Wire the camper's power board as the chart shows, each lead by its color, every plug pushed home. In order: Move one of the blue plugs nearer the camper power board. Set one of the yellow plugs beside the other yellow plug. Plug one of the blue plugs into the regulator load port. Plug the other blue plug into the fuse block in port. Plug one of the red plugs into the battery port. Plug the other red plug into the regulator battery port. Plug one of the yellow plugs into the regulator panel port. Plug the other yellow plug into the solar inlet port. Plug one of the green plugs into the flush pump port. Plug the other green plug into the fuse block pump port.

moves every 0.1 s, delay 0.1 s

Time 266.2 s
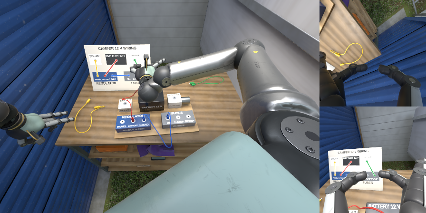C552 R480600389483518597598503517023t500479629i523601631m500520630r477602629e572561349 L385624307487597520441509419023t500522629i523398629m500481631r477399631e367533228 E469552

L501499499
L501499499500500500500
hold
B502497495
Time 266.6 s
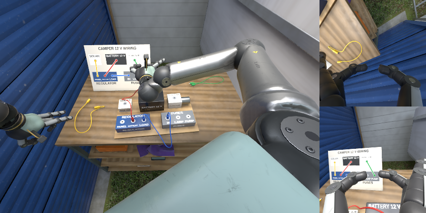C552 R480600389483518597598504517023t500479629i523601631m500520630r477602629e572561349 L384624307487597520444509418023t500522629i523398629m500481631r477399631e367533228 E469552

B509489481
B517478463
B524470450
B526467446
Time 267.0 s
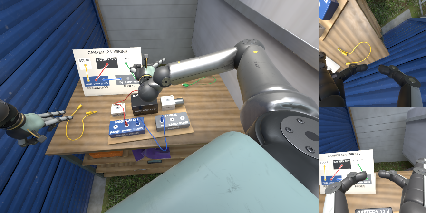C552 R480599390483518597599503517023t500479629i523601631m500520630r477602629e574561351 L385624309487597520444510418023t500522629i523398629m500481631r477399631e369533230 E469552

B524470450
B517478463
B508489481
hold
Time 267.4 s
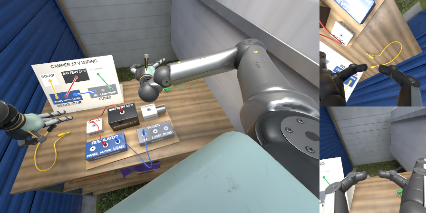C553 R480600388483519597598504517023t500479629i523601631m500520630r477602629e570561345 L384624306486597519444508418023t500522629i523398629m500481631r477399631e366533223 E469552

hold
hold
hold
hold
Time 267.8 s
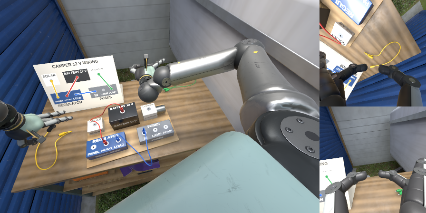C552 R480599389483518597599503517023t500479629i523601631m500520630r477602629e573561350 L385624308487597520444510418023t500522629i523398629m500481631r477399631e368533229 E469552

hold
hold
L500498497
hold
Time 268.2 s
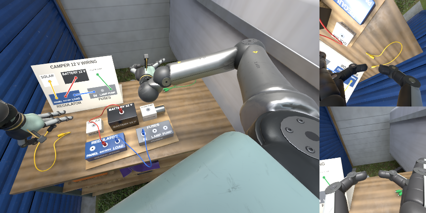C552 R480600389483518597598504517023t500479629i523601631m500520630r477602629e572561348 L385624307487597520444509418023t500522629i523398629m500481631r477399631e367533227 E469552

hold
E513501
E540503
E575506
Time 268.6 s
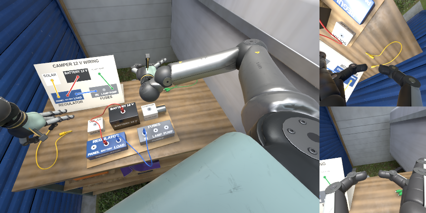C553 R489600390488518598599504512023t500479629i523601631m500520630r477602629e579561344 L389624314488597521439509421023t500522629i523398629m500481631r477399631e367533235 E472553

E604509
E619510
E618510
E599509
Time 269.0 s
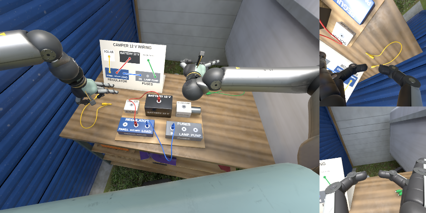C555 R553599382528518594596503471023t500479629i523601631m500520630r477602629e617560305 L431623352497597524413509452023t500522629i523398629m500481631r477399631e380532288 E496555

E567506
hold
hold
hold
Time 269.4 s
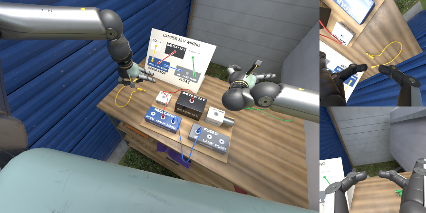C556 R594598361554518582583503445023t500479629i523601631m500520630r477602629e634560268 L469623367504597523403509479023t500522629i523398629m500481631r477399631e401532321 E513556

hold
hold
hold
L500507506500492501500
L500516515500483502500
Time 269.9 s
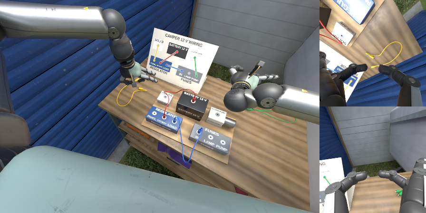C556 R595598361554518582583503444023t500479629i523601631m500520630r477602629e634560268 L469624369503597524404509475023t500522629i523398629m500481631r477399631e403532323 E513556

L501524523500475503500
L502528528501470504500
L502530529503469504500
L501532529505468504500
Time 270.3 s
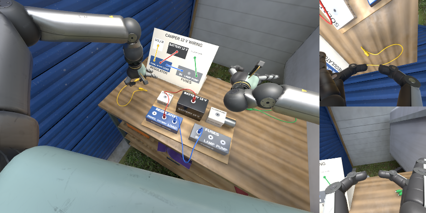C556 R595599361554518582583503444023t500479629i523601631m500520630r477602629e633560268 L469636380488597523422505438023t500522629i523398629m500481631r477399631e419539330 E513556

L500534527507469505500e549523513
L501535524510472507500
L502535520512476508500
L501534515512481508500
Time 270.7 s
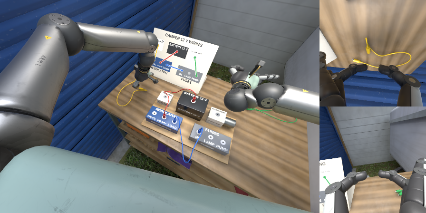C556 R595598361554518582583504444023t500479629i523601631m500520630r477602629e634560267 L469651392469592525454509412023t500522629i523398629m500481631r477399631e440550335 E513556

L500528510510487506500
L500518506507492504500
L499508502504496502500
hold
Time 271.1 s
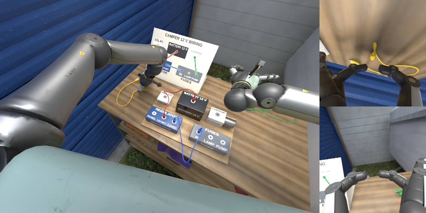C556 R595598361554518582583504444023t500479629i523601631m500520630r477602629e633560267 L469660395459586529467515407023t500522629i523398629m500481631r477399631e451559334 E513556

hold
hold
hold
hold
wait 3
